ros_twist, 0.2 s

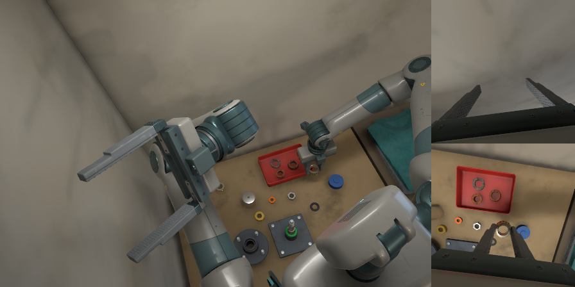R 475 -238 114, 0 0 -100, -22 -98 0, 43. L 238 322 947, -36 88 30, -60 3 -80, 128. Camera -9 212 1379, 53 -12 -84, -45 -88 -16

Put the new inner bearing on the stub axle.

right_twist: {linear: {x: -0.129, y: 0.165, z: 0.091}, angular: {x: 0.00, y: 0.00, z: 0.00}}
right_gripper: {position: 0.033}
left_twist: {linear: {x: 0.000, y: 0.000, z: 0.000}, angular: {x: 0.00, y: 0.00, z: 0.00}}
left_gripper: {position: 0.128}
